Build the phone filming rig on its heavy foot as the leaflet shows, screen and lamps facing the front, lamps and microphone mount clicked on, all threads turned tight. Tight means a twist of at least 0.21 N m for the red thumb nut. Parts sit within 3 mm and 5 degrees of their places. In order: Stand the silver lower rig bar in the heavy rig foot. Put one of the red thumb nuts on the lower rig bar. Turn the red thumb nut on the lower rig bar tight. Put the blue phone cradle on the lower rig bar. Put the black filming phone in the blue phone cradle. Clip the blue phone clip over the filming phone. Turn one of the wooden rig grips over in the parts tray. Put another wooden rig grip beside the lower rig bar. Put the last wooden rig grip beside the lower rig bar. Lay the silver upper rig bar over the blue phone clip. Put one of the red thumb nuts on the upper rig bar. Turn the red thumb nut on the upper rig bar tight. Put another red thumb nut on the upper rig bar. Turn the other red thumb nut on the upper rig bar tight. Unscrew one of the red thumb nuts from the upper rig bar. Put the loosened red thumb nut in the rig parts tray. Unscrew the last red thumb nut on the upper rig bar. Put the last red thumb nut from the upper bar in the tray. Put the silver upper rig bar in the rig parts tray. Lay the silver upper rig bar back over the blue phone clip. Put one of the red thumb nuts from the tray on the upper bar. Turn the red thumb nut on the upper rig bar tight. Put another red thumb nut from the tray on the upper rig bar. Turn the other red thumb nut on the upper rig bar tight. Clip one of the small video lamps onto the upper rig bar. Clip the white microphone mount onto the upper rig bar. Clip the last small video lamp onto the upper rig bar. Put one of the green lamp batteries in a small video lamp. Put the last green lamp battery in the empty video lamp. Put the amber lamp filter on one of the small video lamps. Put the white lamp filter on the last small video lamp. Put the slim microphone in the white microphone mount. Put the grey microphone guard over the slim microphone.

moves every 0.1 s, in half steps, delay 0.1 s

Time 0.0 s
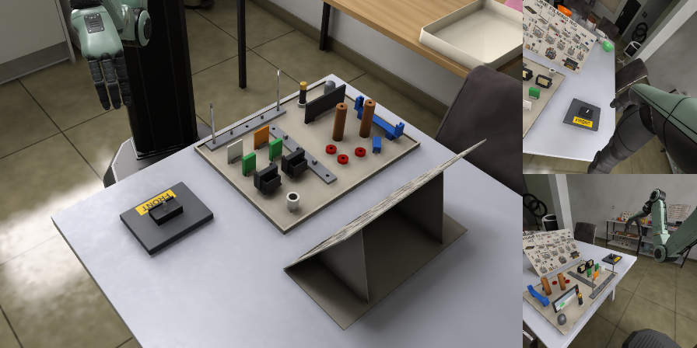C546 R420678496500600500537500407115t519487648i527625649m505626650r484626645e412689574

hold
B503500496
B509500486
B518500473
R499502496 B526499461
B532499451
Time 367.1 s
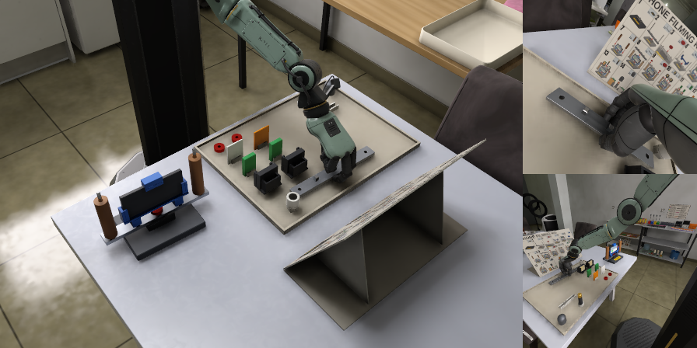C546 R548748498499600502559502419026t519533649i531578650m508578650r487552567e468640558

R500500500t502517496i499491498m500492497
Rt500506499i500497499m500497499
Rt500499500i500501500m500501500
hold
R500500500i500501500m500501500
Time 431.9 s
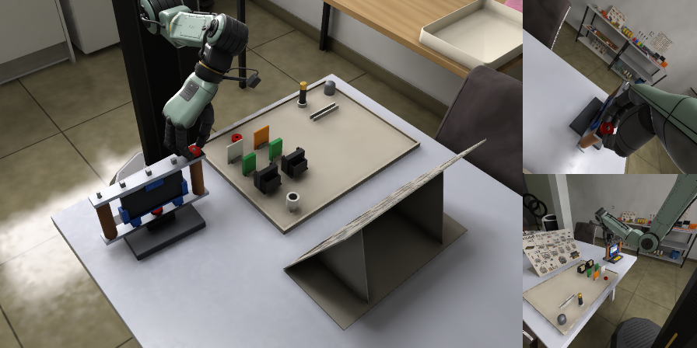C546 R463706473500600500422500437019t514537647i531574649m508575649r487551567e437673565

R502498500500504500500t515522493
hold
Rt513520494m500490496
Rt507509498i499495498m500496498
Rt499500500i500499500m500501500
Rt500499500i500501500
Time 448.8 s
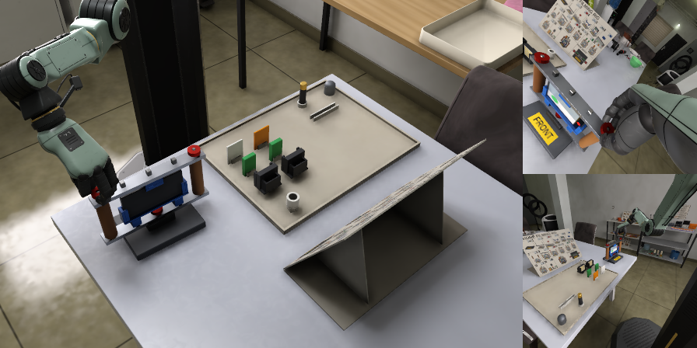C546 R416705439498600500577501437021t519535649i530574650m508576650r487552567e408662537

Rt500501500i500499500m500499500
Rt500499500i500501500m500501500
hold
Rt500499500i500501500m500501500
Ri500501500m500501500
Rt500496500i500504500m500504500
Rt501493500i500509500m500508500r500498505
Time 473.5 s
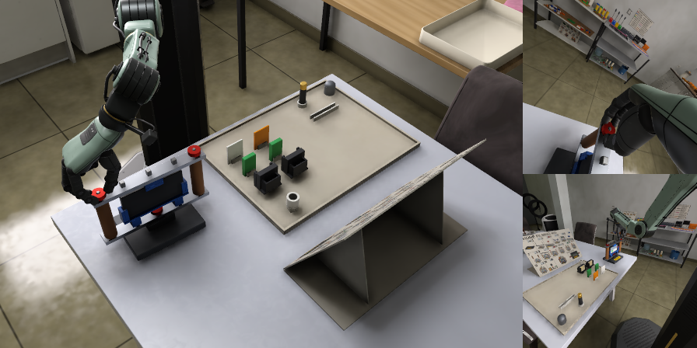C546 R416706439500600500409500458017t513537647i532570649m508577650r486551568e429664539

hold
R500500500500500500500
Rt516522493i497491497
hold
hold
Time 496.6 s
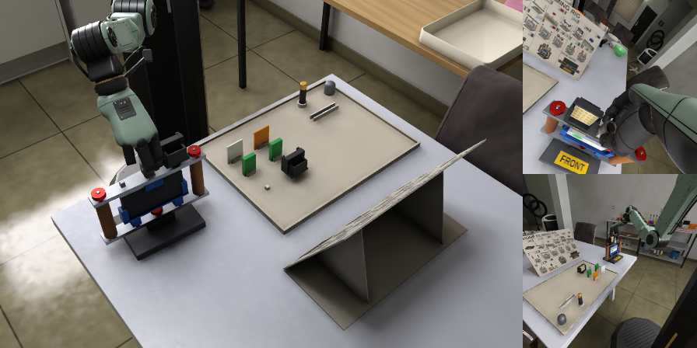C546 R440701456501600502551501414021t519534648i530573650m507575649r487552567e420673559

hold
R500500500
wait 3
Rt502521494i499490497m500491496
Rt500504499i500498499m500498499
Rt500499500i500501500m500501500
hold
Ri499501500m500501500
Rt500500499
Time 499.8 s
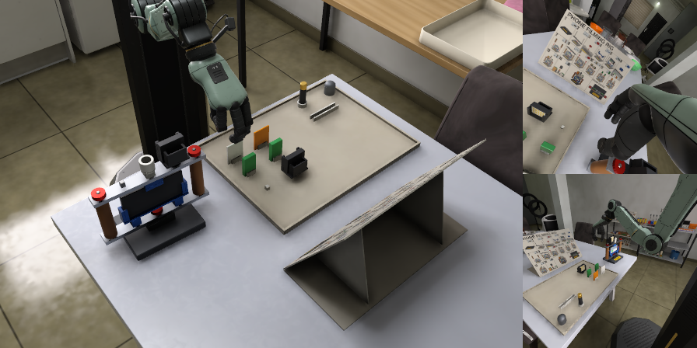C546 R485695479499600502558502418042t519526648i530586650m508586650r487548579e431675568

R581550540500496498500
R581554538500496498500
R579556539500496500500
R577558539500496500500
R574562537500496498500
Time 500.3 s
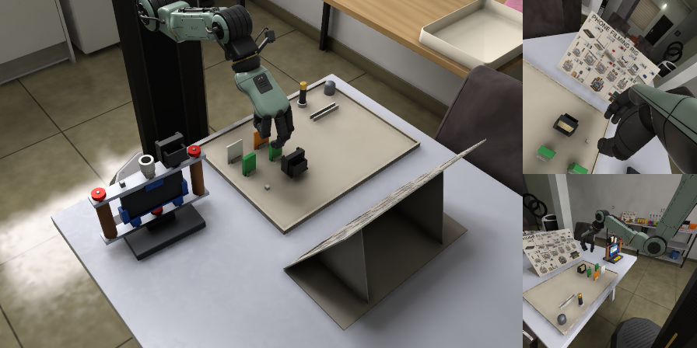C546 R508710490497600502561503421042t519526648i530586650m508586650r487548579e434675573

R568564534500496498500
R555560526
R539552518500498498500
R520540509
R504526501
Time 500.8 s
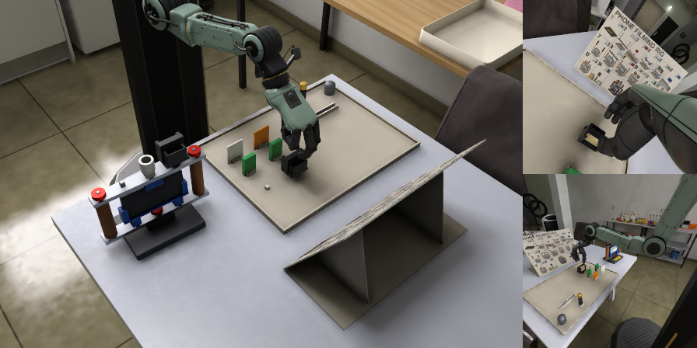C546 R523726498497600503563504422042t519526648i530586650m508586650r487548579e438675574

hold
hold
R500500500
R502500500
R502506500
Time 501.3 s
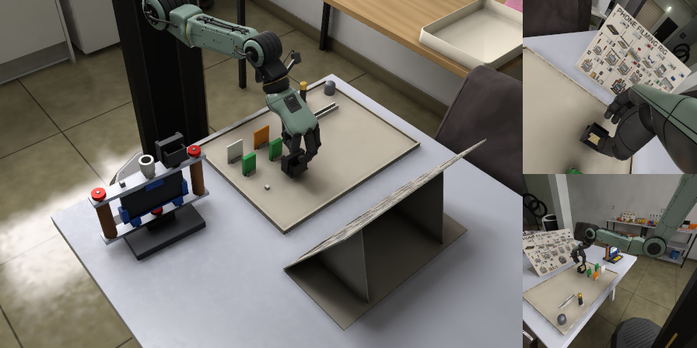C546 R523728498498600502563503422042t519526648i530586650m508586650r487548579e438675575

R500522500
R500536500
R500542500
R500538500
R498528500
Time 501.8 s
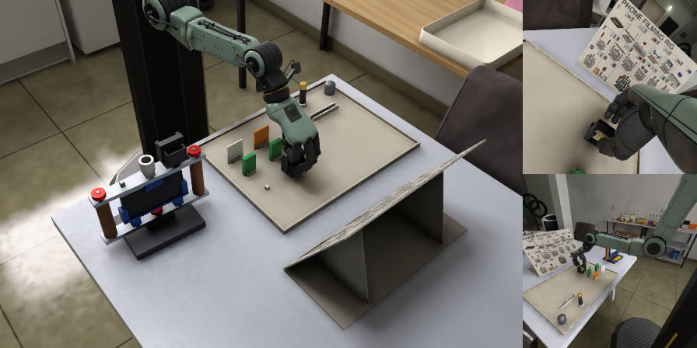C546 R523736498498600503563503422042t519526648i530586650m508586650r487548579e438675574

R498516500
R500508500
hold
hold
Ri500499500m500499500
Rt500504500i500495500m500496500
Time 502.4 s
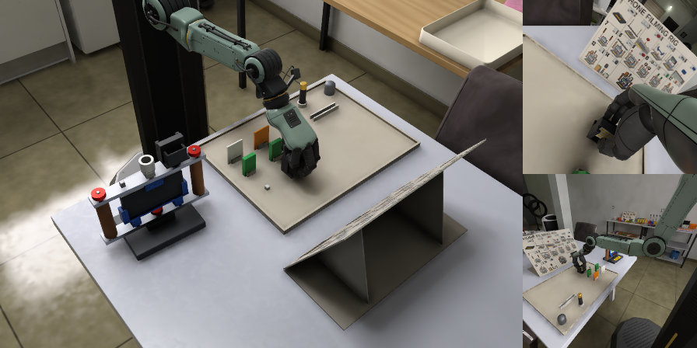C546 R523740497498600502563503422042t519526648i530586650m508586650r487548579e438675574

Ri500495500m500495500
Rt500504500i500494500m500495500
Rt500503500i500494500m500495500
Rt500503500i500494500m500495500
Rt500499500i500499500m500498500
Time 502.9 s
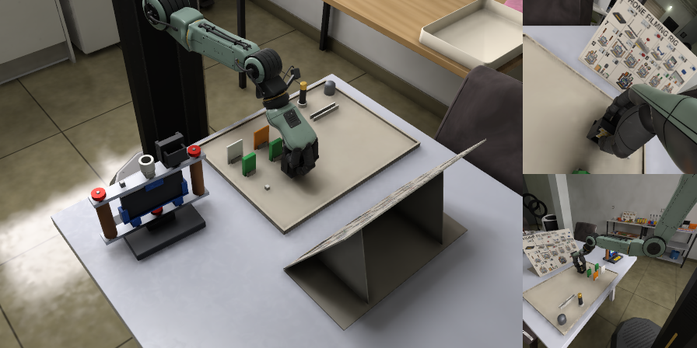C546 R523740497498600502563503422030t519530648i531579650m508580650r487548579e438675574

R498500500t501509498i499495498m500496498r500500499
Rt502523494i499489496m500491496r500500497
Rt503534489i498483495m499486494r500500496
Ri498484495m499486494r500500496
Rt503532489i498482495m499484494r500500497
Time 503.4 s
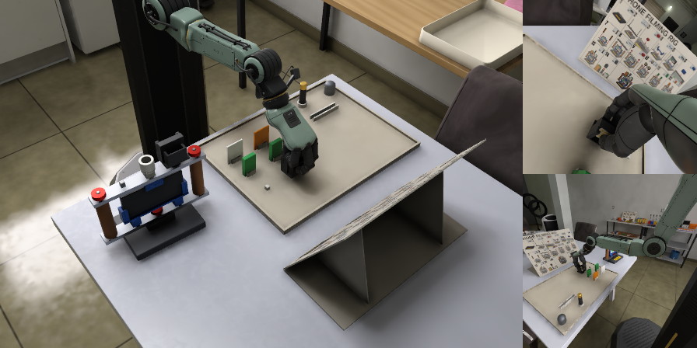C546 R523740497498600502563503422026t519533648i531578650m508578649r487548576e438675574

Ri498482494r500500497
Rr500501497
hold
R500498500r500501497
R500482500
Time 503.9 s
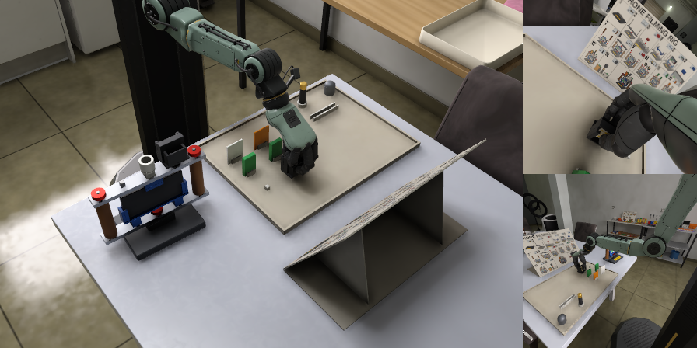C546 R523740497498600502563503422026t519533648i531577650m508578650r487549571e438675574

R498460500t504533488r500501497
R491434495
R484414490
R474406486500502500500r500502499
R462404479
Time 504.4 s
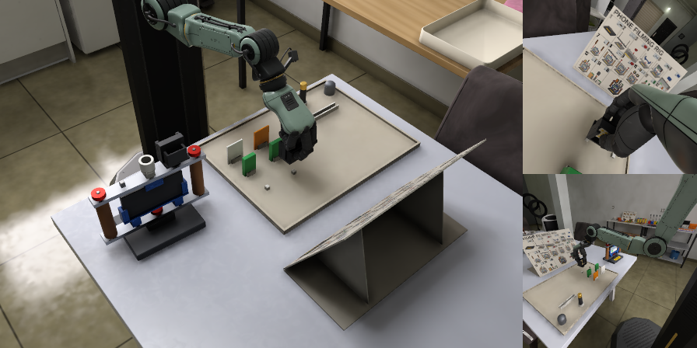C546 R521723496499600502563502422026t519533648i531577650m508578650r487550568e437675575

R451406473
R445412468
R436420463502502502500
R429424460
R425430457500502502500
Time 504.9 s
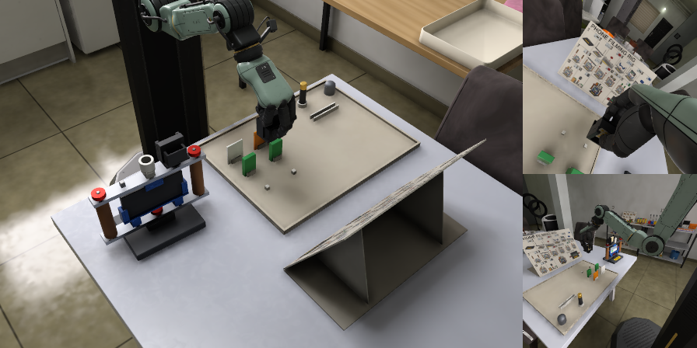C546 R506699488499600502561502421026t519533648i531577650m508578650r487552567e436675571

R420438455501502504500
R416444454502502502500
R414450452502502502500
R412456451500502502500
R411460449500502502500
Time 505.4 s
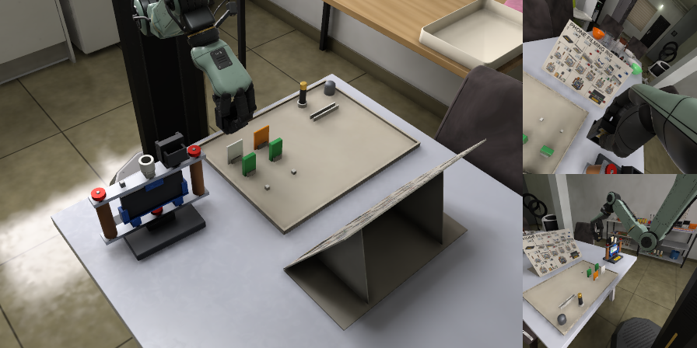C546 R483684476498600503560503420026t519533648i531577650m508578650r487552567e434673562

R409466447500504502500
R407472447
R405478448500502502500
R405486448502502502500
R407496447
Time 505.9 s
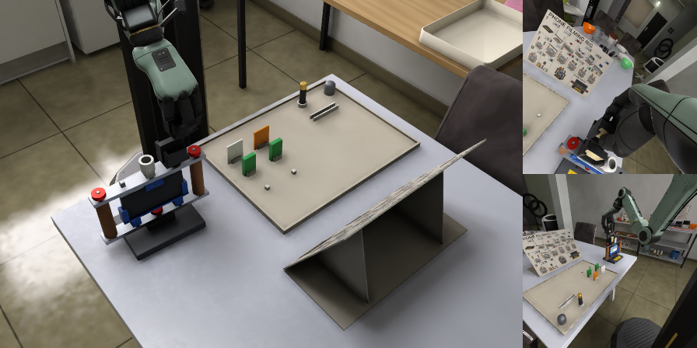C546 R457676461498600503558504419026t519533648i531577650m508578650r487552567e427669551

R405506448500504500500
R408520451
R414536454498504502500
R434552464
R458562476
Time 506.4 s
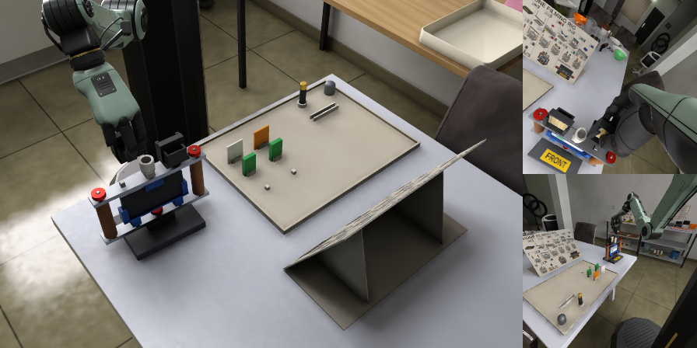C546 R432682448498600504556504417026t519533648i531577650m508578650r487552567e418666542

R480554489
R493538497
R500520500
hold
R502502502500500500500
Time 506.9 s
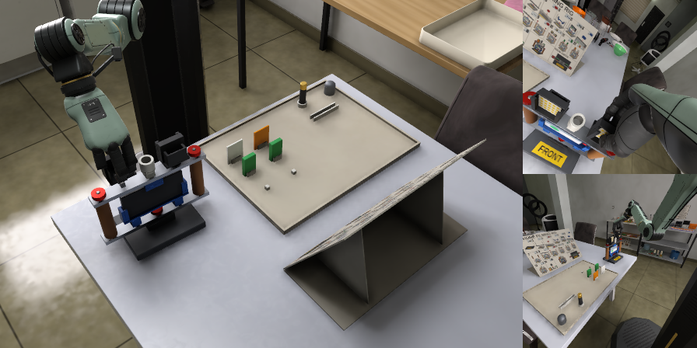C546 R428692445498600504556504417026t519533648i531577650m508578650r487552567e416667545

hold
R500500500t505532488i497482494
hold
R500500500
R500506500
